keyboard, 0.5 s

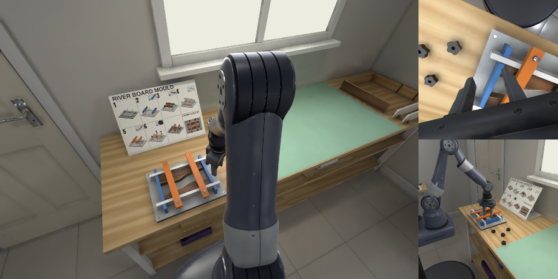R 33 630 463, -1 100 0, -47 -1 -88, 45. Base. Camera 1524, 0 71 71, 100 0 0

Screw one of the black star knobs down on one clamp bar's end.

> d72 f45 w31 q39
